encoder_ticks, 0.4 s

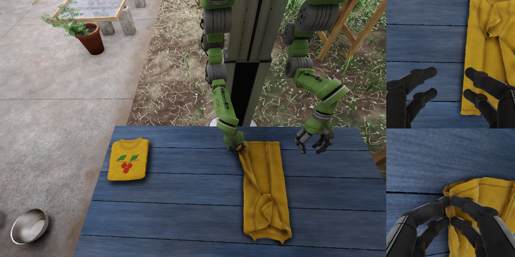R joints -8 -30 72 57 59 -121 -48, 426 -76 844, -5 29 -96, -17 94 29, 0, tips 18 -6 147, 18 6 148, -18 6 148, -18 -9 148. L joints -1 -37 86 71 42 -123 133, 506 195 1001, 37 0 -93, 0 -100 0, 40, tips 19 28 146, 18 -28 147, -18 -28 146, -18 28 146. Torso joints 740. Base. Camera 905 -229 1750, -55 -8 -83, -5 100 -6
1959,1702,2862,2697,2718,667,1502,0,18,-6,147,18,6,148,-18,6,148,-18,-9,148,2042,1630,3029,2859,2527,652,3558,40,19,28,146,18,-28,147,-18,-28,146,-18,28,146,740,0,0,2048

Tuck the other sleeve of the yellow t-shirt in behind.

1950,1700,2868,2695,2711,662,1516,0,18,21,129,18,-35,118,-18,-34,118,-18,31,119,2042,1630,3029,2859,2527,652,3558,40,19,29,146,18,-29,146,-18,-29,146,-18,29,146,740,0,0,2048
